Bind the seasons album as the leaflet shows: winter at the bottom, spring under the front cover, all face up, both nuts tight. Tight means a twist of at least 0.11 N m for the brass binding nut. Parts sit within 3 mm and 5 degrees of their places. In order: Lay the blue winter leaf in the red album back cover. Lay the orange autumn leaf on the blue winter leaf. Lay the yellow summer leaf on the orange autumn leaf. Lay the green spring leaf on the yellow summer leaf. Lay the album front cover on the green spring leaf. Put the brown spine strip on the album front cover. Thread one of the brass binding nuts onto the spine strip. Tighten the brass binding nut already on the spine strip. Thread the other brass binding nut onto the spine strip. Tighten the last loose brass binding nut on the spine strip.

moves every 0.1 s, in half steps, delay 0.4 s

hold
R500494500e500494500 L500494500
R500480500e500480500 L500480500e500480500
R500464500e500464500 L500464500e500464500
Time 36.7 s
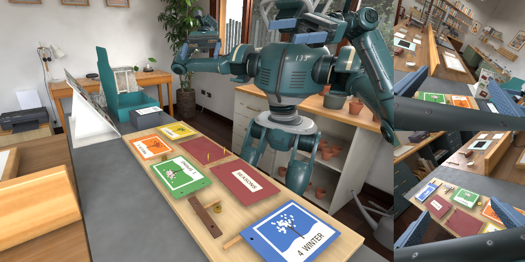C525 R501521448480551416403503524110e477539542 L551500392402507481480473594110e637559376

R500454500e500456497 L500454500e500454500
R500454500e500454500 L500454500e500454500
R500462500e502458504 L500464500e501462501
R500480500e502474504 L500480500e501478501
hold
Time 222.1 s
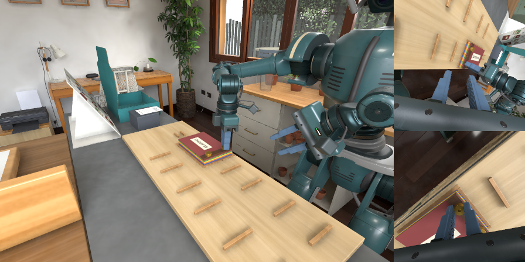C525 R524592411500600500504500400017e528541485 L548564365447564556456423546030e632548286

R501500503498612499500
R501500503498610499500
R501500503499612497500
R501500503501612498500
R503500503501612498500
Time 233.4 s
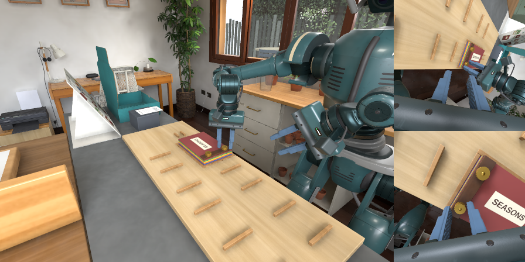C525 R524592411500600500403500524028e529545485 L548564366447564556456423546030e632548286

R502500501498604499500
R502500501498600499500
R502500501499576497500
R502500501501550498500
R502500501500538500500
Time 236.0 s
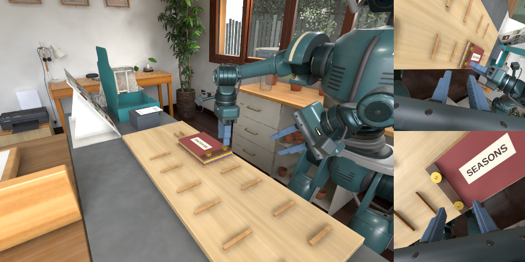C525 R521585412500600493479507598049e531543489 L548564365447564556456423546030e632548286

R463476518471480504500
R463474518471480504500
R465472519471478504500
R465474519471478502500
R468476518473480503500
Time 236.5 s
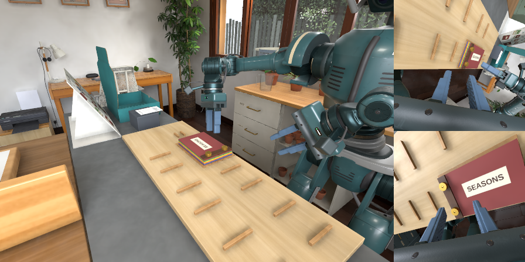C525 R511578417501594467461531587049e540533504 L548564366447564556456423546030e632548286

R475482514480486503500
R486488510489492502500
R494496504496496500500
hold
hold
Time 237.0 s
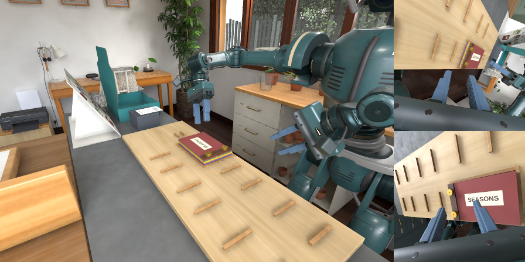C525 R503572421506584447447548570049e545527510 L548564366447564556456423546030e632548286

R501500498500500500500
hold
hold
hold
hold
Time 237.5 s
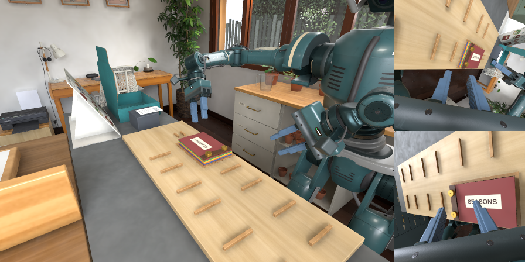C525 R502571422507583444445550567049e546526511 L548564366447564556456423546030e632548286

hold
hold
hold
hold
hold
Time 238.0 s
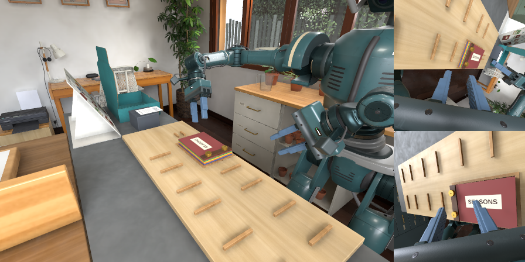C525 R502571422507583444445550567049e546526510 L548564366447564556456423546030e632548286

done
